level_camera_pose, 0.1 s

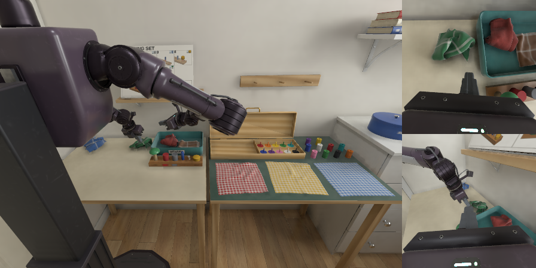R -220 420 899, -82 34 45, 46 -7 89, 0. L -390 572 984, 15 91 38, 98 -8 -20, 0. Base. Camera 1482, -1 48 88, 100 2 0
R445605475418534545546493589000 L402643496515591538598492480000 B500500500

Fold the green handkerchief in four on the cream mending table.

R445610475 L402648496515591538598492480000
